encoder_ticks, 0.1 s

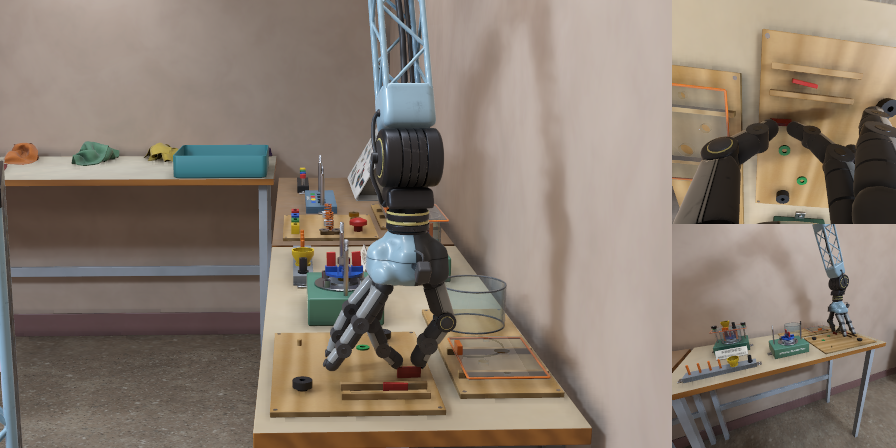R joints 27 87 -25 85 74 24 92, 502 -461 38, -1 -2 -100, -98 21 0, 10, tips 0 -20 176, 30 108 170, 0 14 178, -30 101 173. Torso joints 909. Camera 5 -1648 484, 31 93 -20, 95 -31 0
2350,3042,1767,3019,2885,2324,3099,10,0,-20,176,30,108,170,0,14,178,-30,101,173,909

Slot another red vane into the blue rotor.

2349,3042,1767,3019,2884,2325,3100,0,0,-16,175,30,113,166,0,9,176,-30,107,170,909
